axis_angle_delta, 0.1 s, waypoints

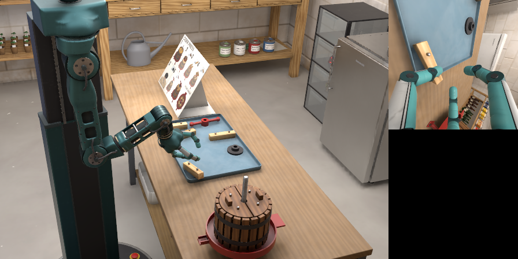R 111 392 111, 16 74 -65, 56 47 68, 50, tips 0 -33 152, 29 17 152, -29 17 152. Base. Camera 1453 -347 1143, -75 41 -52, 47 88 2

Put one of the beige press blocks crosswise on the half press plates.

position: -0.8 0.3 -0.7; rotation: -0.37 0.57 -0.73 40.4; thumb: 0.0 0.0 0.0; index: 0.0 0.0 0.0; middle: 0.0 0.0 0.0
base: 0.1 0.0 0.1
